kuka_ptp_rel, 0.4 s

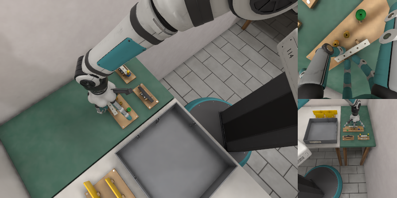R joints 1 70 67 0 42 -37, 709 -8 813, 0 -1 -100, 80 60 0, 24, tips 0 -20 147, 111 -36 131, 12 16 146, -12 16 146, -111 -36 131. Torso joints 790. Camera 560 228 1458, -3 -37 -93, -100 -1 4

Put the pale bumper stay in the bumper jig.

PTP_REL {A1 0.03, A2 0.16, A3 -0.14, A4 0.00, A5 -0.02, A6 -0.03}
GRIP(15.3)
SET_thumb({thumb_x 0.0, thumb_y 5.4, thumb_z 0.0})
SET_middle({middle_x -2.9, middle_y -3.9, middle_z -0.1})
SET_ring({ring_x 3.4, ring_y -3.9, ring_z -0.1})
